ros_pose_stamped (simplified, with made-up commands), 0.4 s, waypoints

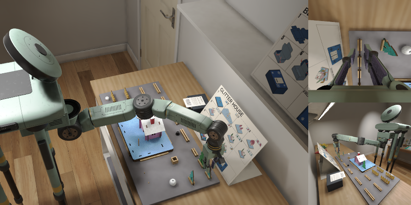R 801 -353 95, 0 0 -100, -100 0 0, 24. Base. Camera 173 -1180 1405, 28 69 -67, 93 -36 2
pose: {position: {x: 0.8008, y: -0.3527, z: 0.0953}, orientation: {x: -0.706, y: 0.709, z: 0.001, w: 0.000}}
gripper: {position: 0.0240}
base: {forward: 0.0000, left: 0.0000, turn_left: 0.000}

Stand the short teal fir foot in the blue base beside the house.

pose: {position: {x: 0.8007, y: -0.3527, z: 0.0893}, orientation: {x: -0.706, y: 0.709, z: 0.000, w: 0.000}}
gripper: {position: 0.0000}
